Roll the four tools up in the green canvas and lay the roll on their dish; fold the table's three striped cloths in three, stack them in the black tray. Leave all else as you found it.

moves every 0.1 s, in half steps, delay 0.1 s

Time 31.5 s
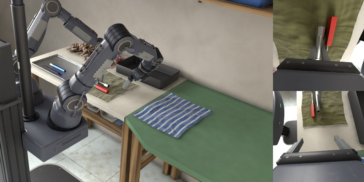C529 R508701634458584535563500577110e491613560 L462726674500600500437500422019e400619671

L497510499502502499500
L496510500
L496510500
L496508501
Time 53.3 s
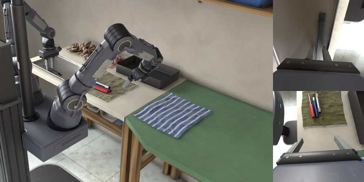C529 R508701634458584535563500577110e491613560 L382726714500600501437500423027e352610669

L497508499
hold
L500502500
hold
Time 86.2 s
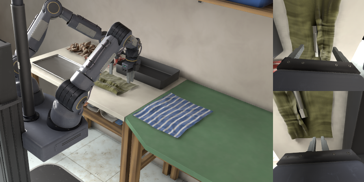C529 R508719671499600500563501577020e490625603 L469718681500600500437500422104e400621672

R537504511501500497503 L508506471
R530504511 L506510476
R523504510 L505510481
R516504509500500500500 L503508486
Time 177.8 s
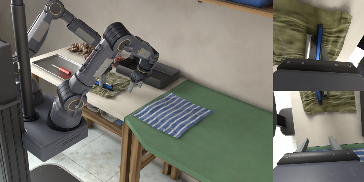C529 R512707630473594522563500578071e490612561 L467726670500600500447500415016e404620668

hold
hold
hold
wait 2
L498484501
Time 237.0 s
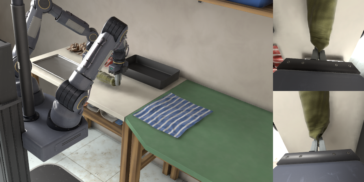C529 R489718661500600501564500577005e485616595 L449718694500600500437500423004e386616675

R460474529500498500500 L461474526
R451482533 L452482532
R449490533 L449490533
R448492536 L446492537
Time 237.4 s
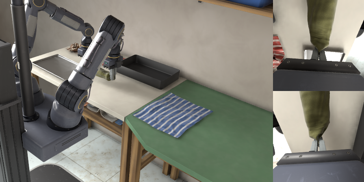C529 R480713668500600500563500578005e482616598 L441713700500600500437500423004e379614674

R447494534 L446494537
R448492536 L447494534
R446494537501500502500 L447494534
R447496534 L447496534
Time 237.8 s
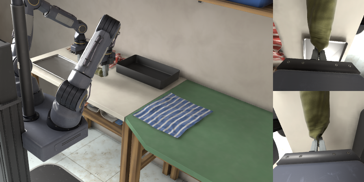C529 R470712676500600500563500578005e478618605 L429712708500600500436500423004e372613674

R447496534 L448496536
R447496534 L447496534
R447496534 L447496534
R448496536 L448496536
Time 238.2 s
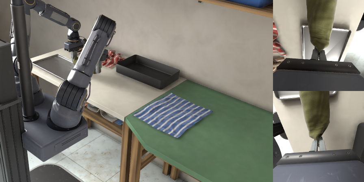C529 R458712683500600500563500578005e472620612 L418712716500600500437500423004e366613674

R450498535 L450498535
R451500533 L450498535
R449498533 L449498533
R448498536 L448498536
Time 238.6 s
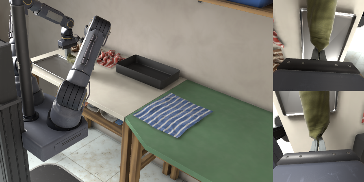C529 R448712691500600500563500578005e466624619 L407712724500600500436500423004e361613675

R448498536 L450498535
R450500535 L449500533
R451500535 L451500533502498499500
R451502533 L450500535
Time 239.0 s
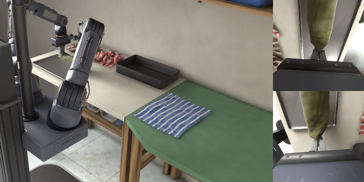C529 R437712699500600500563500578005e458629626 L396713732500600500437500423004e358614676

R447502534 L448502536
R449504533 L449504533
R454506531 L454506531
R461512526 L463512526
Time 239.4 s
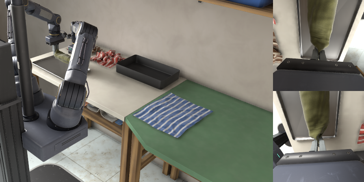C529 R426713707500600500563500578005e450636633 L386714740500600500437500422004e355616678

R471516518 L473518517
R478520511 L478518511
R489516504 L487516505
R494514502 L492512501
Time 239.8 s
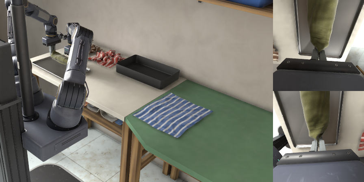C529 R420718711500600500563500578005e444643637 L380718744500600500437500422004e353618681

L497506499
hold
hold
hold
hold
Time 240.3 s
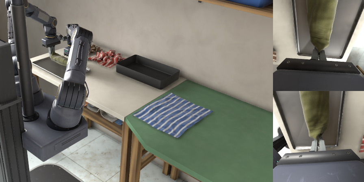C529 R419719712500600500563500578005e443644638 L379720744500600500437500422004e353619682

L501496497
hold
R501496497 L503494497
hold
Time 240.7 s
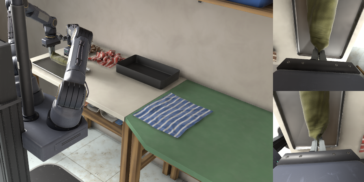C529 R419719712500600500563500578005e443644638 L379720744500600500437500422004e353619682

hold
hold
R501500497 L499500498
R500504496 L499502498
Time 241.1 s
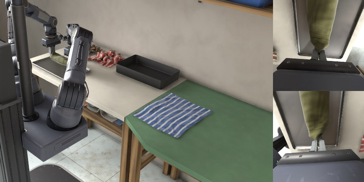C529 R420719712500600500563500578005e443644638 L380719744500600500437500422004e353619682

R500508496 L501506497
R501508497 L501508497
R500510496 L499510498498502501500
R500512496 L499510496
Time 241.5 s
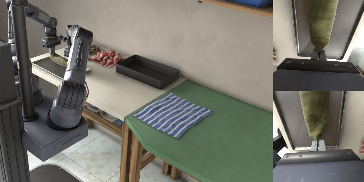C529 R420721712500600500563500578005e444645638 L380721744500600500437500422004e353620682

R500512494499502498500 L499510496
R498510494 L498510494
R494510491 L496510491
R494508490 L494508490
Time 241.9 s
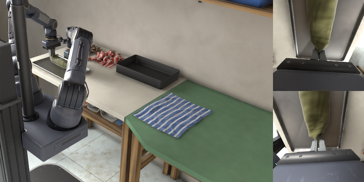C529 R419724711500600500564500577005e443645639 L379724744500600499436500423004e354621684

R493506488 L493506488
R491506488 L493506488
R491506488 L493506488
R492504490 L493504488
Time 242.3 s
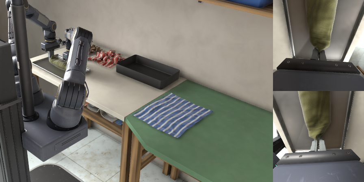C529 R418726709500600500564500577005e443645638 L378726742500600500436500423004e353621683

R494502490 L494502490
R494500491 L496502491
R495500493 L497500493
R498500494 L498500494
